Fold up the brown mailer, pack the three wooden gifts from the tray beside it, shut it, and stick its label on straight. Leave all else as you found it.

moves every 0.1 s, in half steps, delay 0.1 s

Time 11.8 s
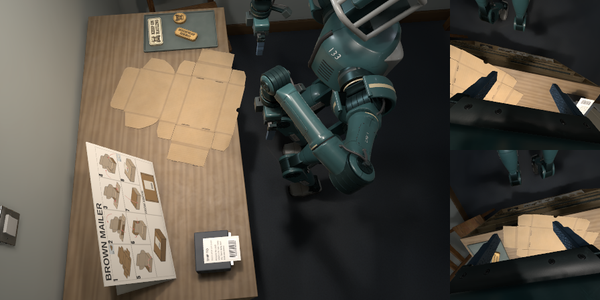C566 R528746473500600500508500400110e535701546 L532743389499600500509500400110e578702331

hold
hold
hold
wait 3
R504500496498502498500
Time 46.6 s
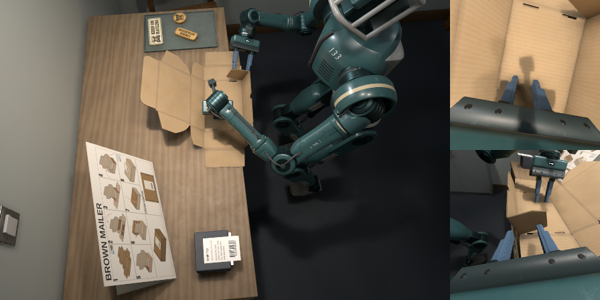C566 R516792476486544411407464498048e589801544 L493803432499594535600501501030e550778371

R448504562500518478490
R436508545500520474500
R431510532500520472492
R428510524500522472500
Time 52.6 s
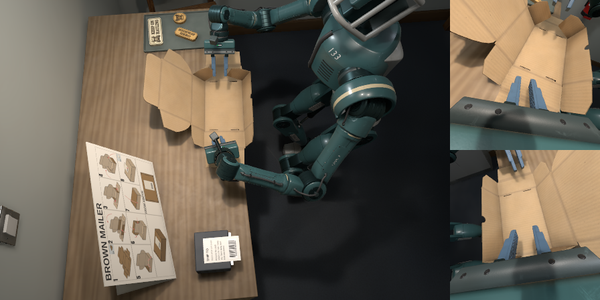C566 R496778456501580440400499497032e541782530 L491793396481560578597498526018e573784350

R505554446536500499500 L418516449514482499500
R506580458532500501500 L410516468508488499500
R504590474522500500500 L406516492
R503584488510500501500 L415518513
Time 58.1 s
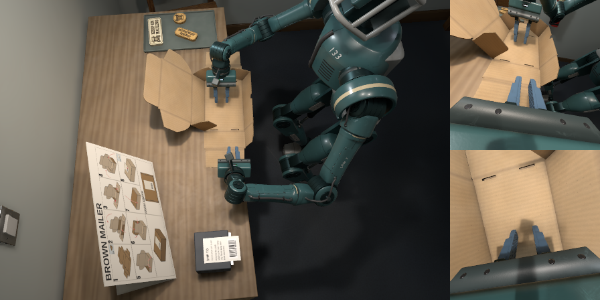C566 R496802445500594465400499497031e539781518 L510792387496546589600504502016e584785345

L593512512
L580516531
L543516562
L501510580500500500506
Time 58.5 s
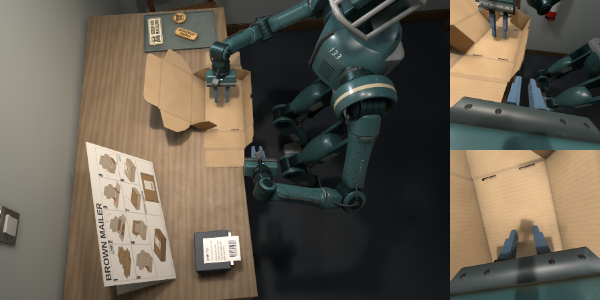C566 R496802445500594465400499497031e539781518 L531794390495547588600508502016e606787342

L468502549501500510500
L451496508500500520514
L454496498500500522500
L465496509500500518515e482514517
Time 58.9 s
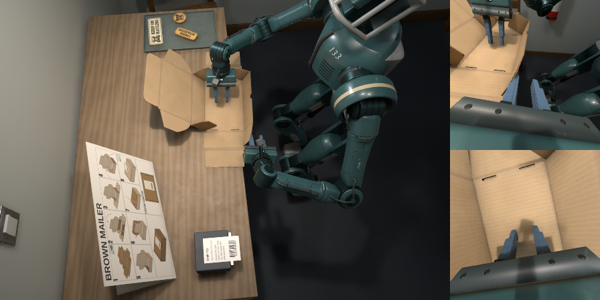C566 R496802445500594465400499497031e539781518 L527795400491546588599515502030e603790345

L474496520500500518500
L477496528500500518508
L474498540500500518500
L474500548500500518492
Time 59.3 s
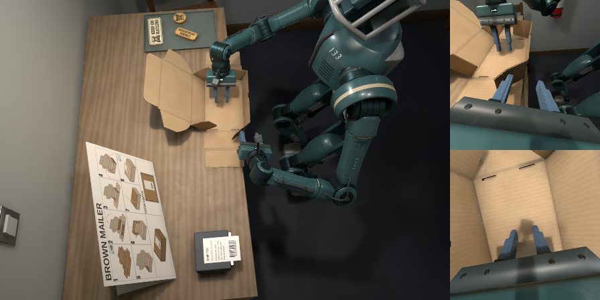C566 R496802445500594465400499497031e539782518 L521794404485545588596529501049e600793349

L482504551
L492506549500498504481
L499506538
L502506528500500500485
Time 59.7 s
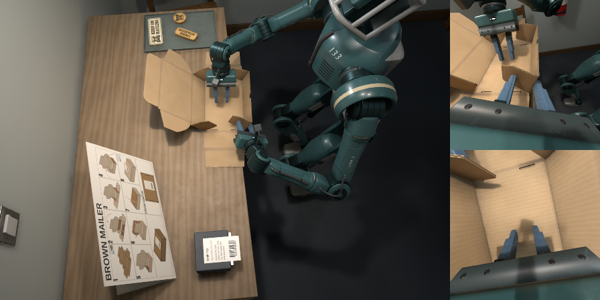C566 R496802445500594465400499497031e539782518 L518794415481544588593538502033e597796354

L504504522
L506502519502500500486
L509500515
L509498513
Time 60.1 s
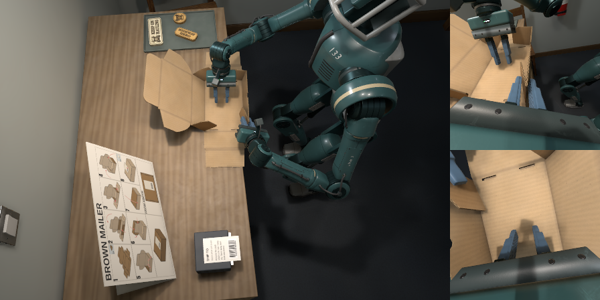C566 R496802445500594465400499497031e539782518 L520795420481544588593538502011e599797355

R502530500
L497498508502500500508
L492500501
L488504495500500500517
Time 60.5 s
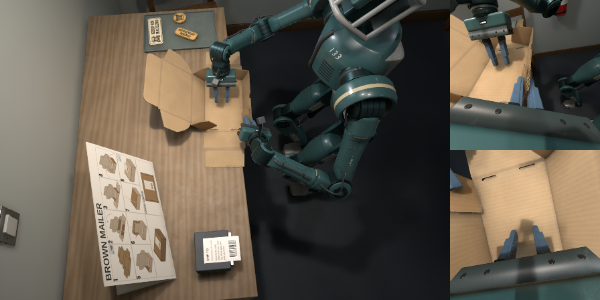C566 R496802445500594465400499497031e539781518 L521794421480544588593538502012e599797355

L487506487
L487504485500500498513
L487502483
L490500479500500500511
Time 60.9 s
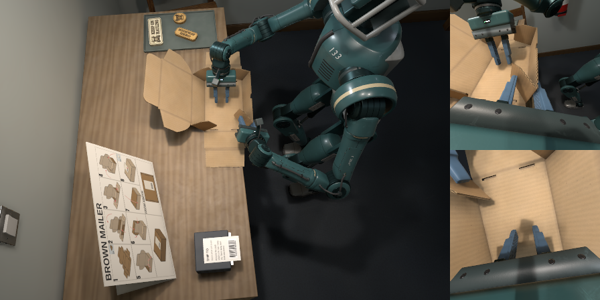C566 R496802445500594465400499497031e539781518 L518795419481544588593537502037e598797355

L492498471
L493496467
L494498477
hold
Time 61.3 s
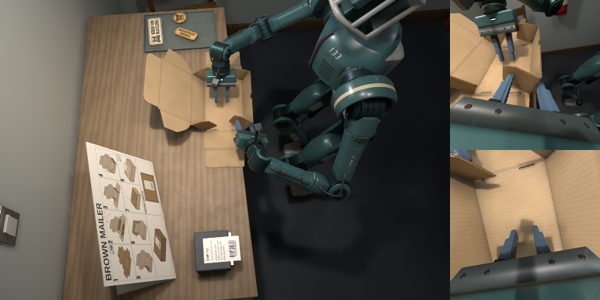C566 R496802445500594465400499497031e539781518 L517794414480543588593538502048e597795353

hold
hold
L500496454500502500500
L500492412498504504485e511480471
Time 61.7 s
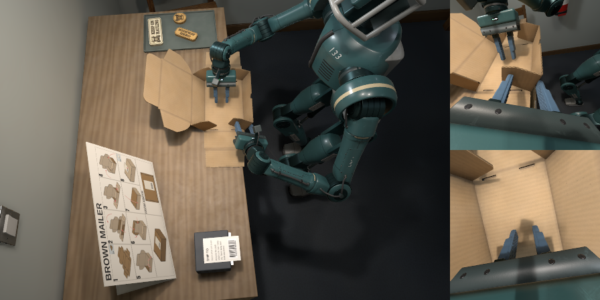C566 R496802445500594465400499497031e539781518 L517794413480543588593538502048e597795353

L496494413493508515500e504480474
L489500437488512525473
L488502455483514529500
L489504465483516531482
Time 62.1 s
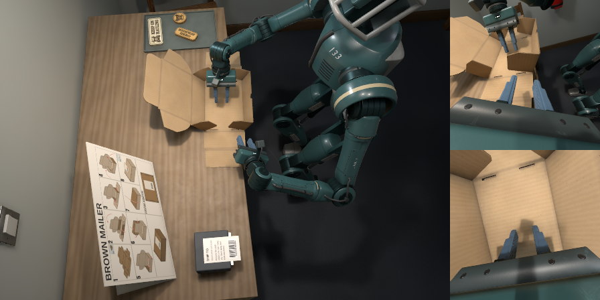C566 R496802445500594465400499497031e539781518 L517792396480546587588548495029e598791347

L489504469485516531500
L490502471485514531497
L494502471485512533500
L498504472485512533500
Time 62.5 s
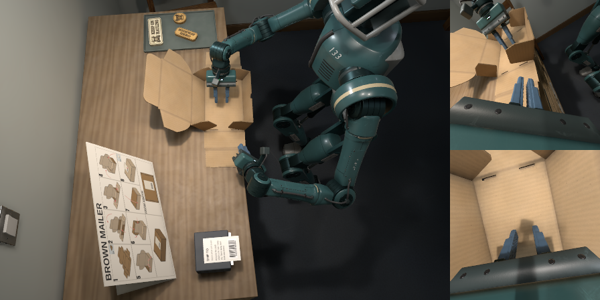C566 R496802445500594465400499497031e539781518 L515792389479551583573565479008e597789345

L502506474485512531500
L504506474485512531500
L504508476485510531500
L504510478483510533503
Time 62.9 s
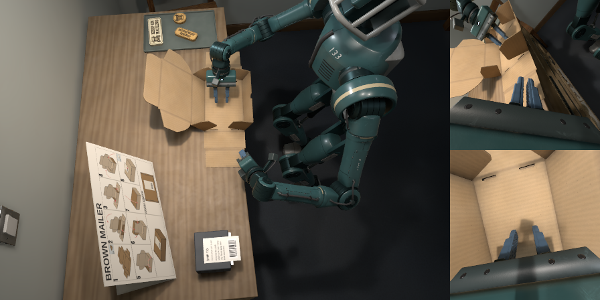C566 R496802445500594465400499497031e539781518 L516793383473554580552578465008e601788343

L506510480483512533503
L508510483485512531489
L508514481485510531500
L506516478483510531500
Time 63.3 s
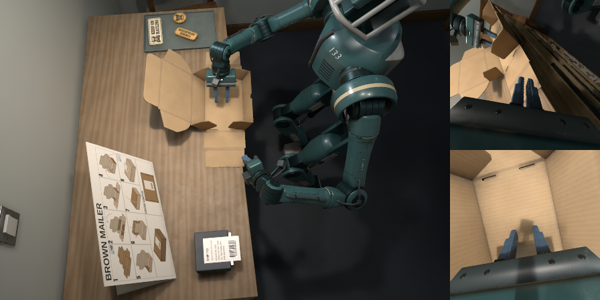C566 R496802445500594465400499497031e539781518 L518795378465556575528583451002e607789344

L508524475483510531500
L507538470485510529500
L499566470490506519500
L490588481
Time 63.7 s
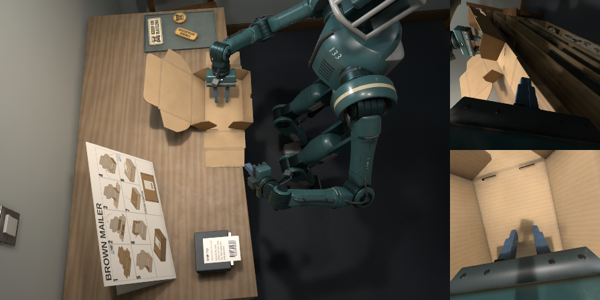C566 R496802445500594465400499497031e539781518 L520802372457556571502579439000e615791347

L484574521
L481546557
L483526553
hold
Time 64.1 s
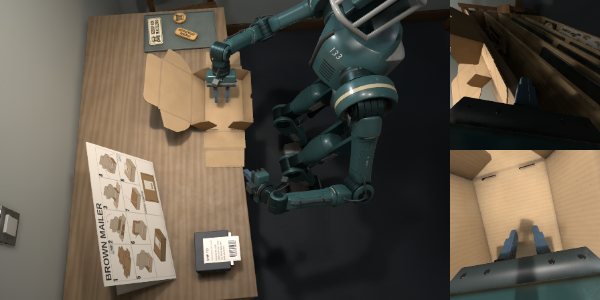C566 R496802445500594465400499497031e539781518 L518815376456555571501579439000e615795352

hold
hold
hold
hold
L498466496
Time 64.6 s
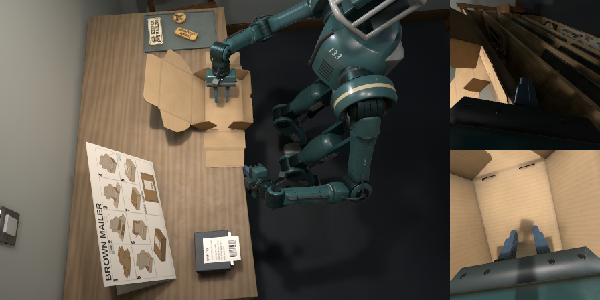C566 R496802445500594465400499497031e539781518 L517815378457556571501579439000e614795352

L495430494502500500500
L478404498514498505500
L459402506525494508510e458504502
L438408515533492511509
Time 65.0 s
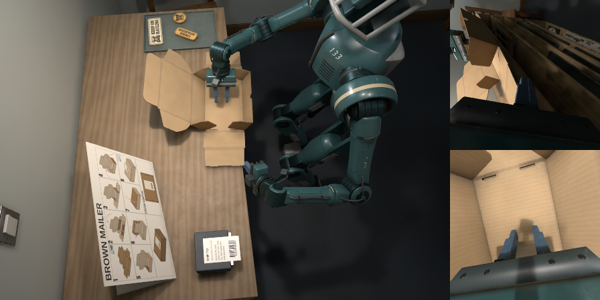C566 R496802445500594465400498497031e539781518 L518805378460554574504582443000e613793349

L420404523537490517523
R496504502500500498500 L496502502500500500500 B500500500
hold
L496500504502500504504
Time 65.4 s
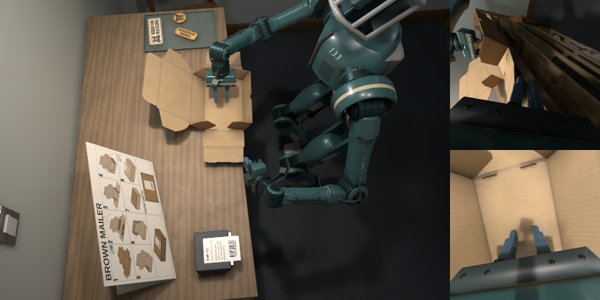C566 R496802445500594466400499497032e538781518 L518802380464552577509585447010e610793349

L494500501
hold
R500504500
L494498501
R500510500 L496488502
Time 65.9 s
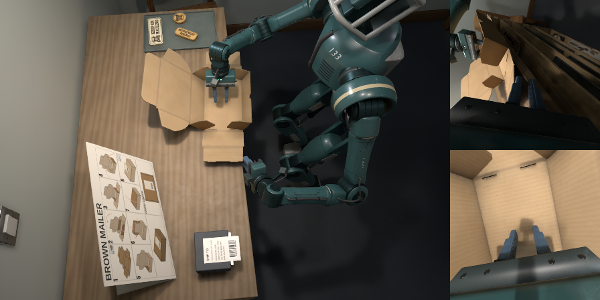C566 R496802445500594466400499497032e538781518 L518802380463551578507585448015e610793349

R500516500 L494474501
R500518500500500500500 L486466501502498504503
L478468500503498506500
L466470503511494513500
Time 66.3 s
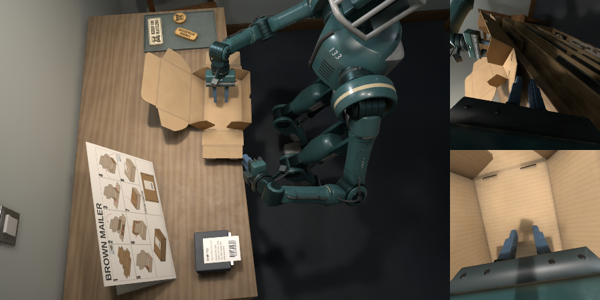C566 R496802445499594465400498497032e538781518 L517797380462550578506585448016e608793348

L455474508520490518503
L444474517527492514500e462526539
L440470525528494506515
L447474531526496502500
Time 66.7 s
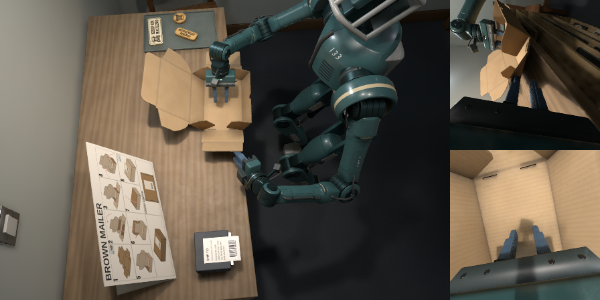C566 R496802445499594465400498497032e538781518 L508791382453535581500592460020e602796353

L461480533522496502521
L469486533520496502500
L471492536518496502519
L470494545518496502500
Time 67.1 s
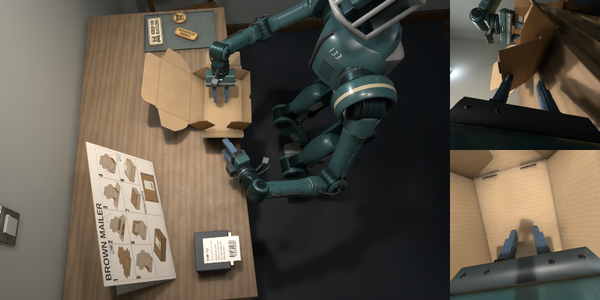C566 R496802445499594465400498497032e538781518 L498786389450519585499597477050e595799360

L467492555518496500510
L468492567516498499500
L472492568512500499492
L495502512500500500500
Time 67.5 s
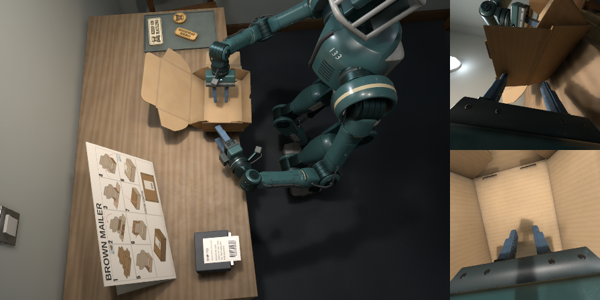C566 R496802445499594465400498497032e538781518 L492783402448508585498599490069e590802368

L519510443488500499479
L531514420482500498500
L532512435482502498480
L528510452482504498500
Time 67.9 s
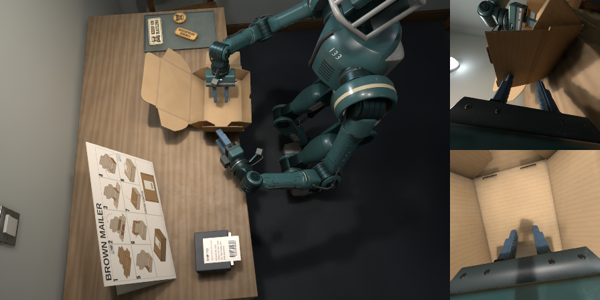C566 R496802445499594465400498497032e538781518 L494785395448512585499599485046e592801364

L525512464482504498480
L527516468480504498500
R500512500 L531520469478504498483
R494478503494500497500 L535528471476504498500
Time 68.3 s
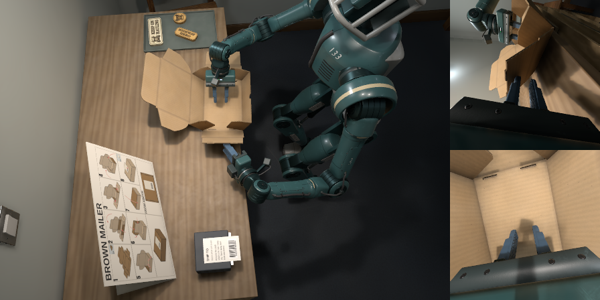C566 R496802445499594465400498497032e538781518 L501787386451525583499596471018e597798356

R485434507486502497500 L536532475476504498500
R485406513478502498500 L527522486484504499500
R492410519474502500506 L510508495494502499500
R500434528468504499500 L500502498498500500500
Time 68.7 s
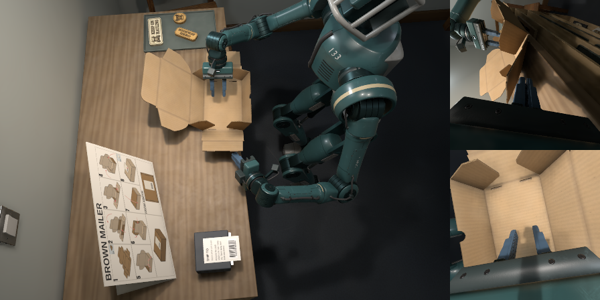C566 R493790447501590457400500498032e536779519 L508793381454538580499590456003e603795352

R509456537466502499510
R514470541464500499500
R516478542464500501512
R515484537464500501500
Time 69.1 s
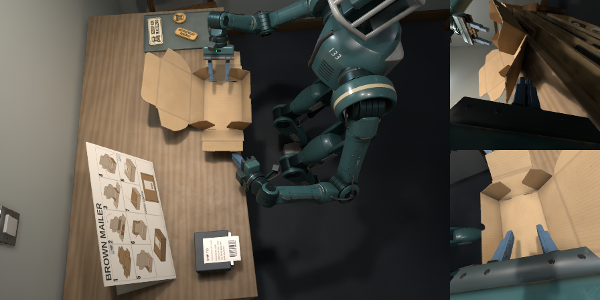C566 R495778454501576435400500500047e542783527 L508793381454539580499589455003e603795352

R511490533464500501513
R506496527466500499500
R500500520466500499515
R497504516464500501500
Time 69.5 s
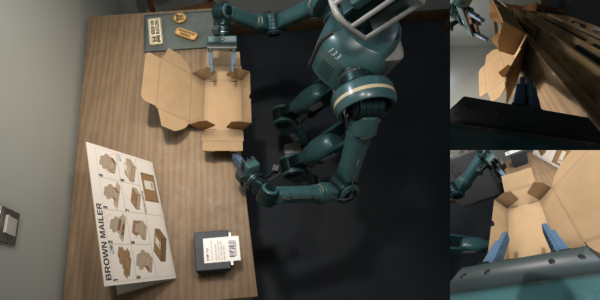C566 R498776461501556417400500499069e552791533 L508793381454539580499590455003e603795352

R495506514464500501518
R493506511464502499500
R489508511466502499519
R487512507466500499500
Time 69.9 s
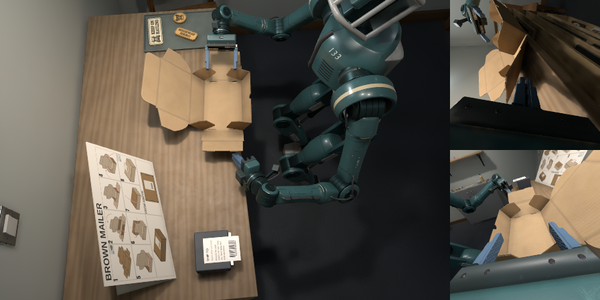C566 R497776464501528404400500499100e562798530 L508793381454539580499590455003e603795352

R486514505468500499500
R490510501480502500500
hold
hold
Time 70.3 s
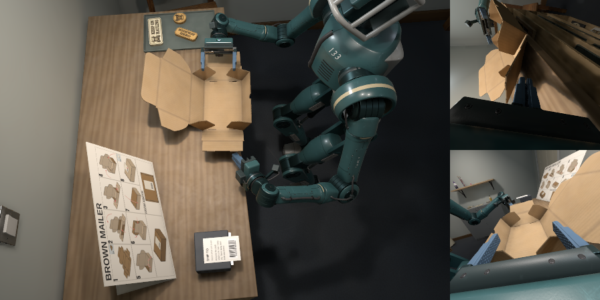C566 R494778465500509400400500500110e565800526 L508793381454539580499590455003e603795352

R500500500500500500500
hold
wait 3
R502498498 L502498500
hold
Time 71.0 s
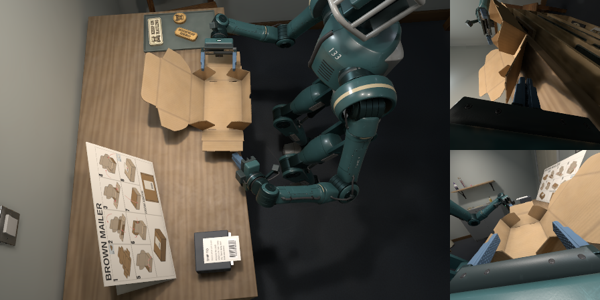C566 R494778465500509400400500500110e565800526 L508793381454539580499590455003e603795352

hold
hold
R500512500
R500524500500500500492
R506522501
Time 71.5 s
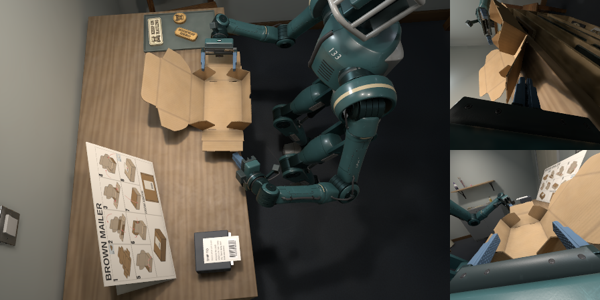C566 R494779465500508400400500500110e565800526 L509793381454539580499590455003e604795352

R512524501502500496482
R510524501
R508524501503500492488
R506524501
